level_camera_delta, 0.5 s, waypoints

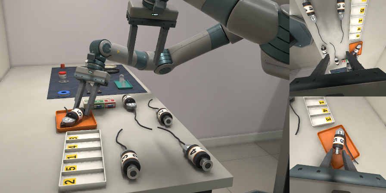R -236 395 1049, -25 85 -47, -94 -11 31, 38. L -4 162 868, -17 92 34, -96 -8 -25, 70. Camera 421, 0 30 95, 100 -1 0

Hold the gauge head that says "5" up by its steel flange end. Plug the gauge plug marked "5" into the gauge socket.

R513453522 L500500500
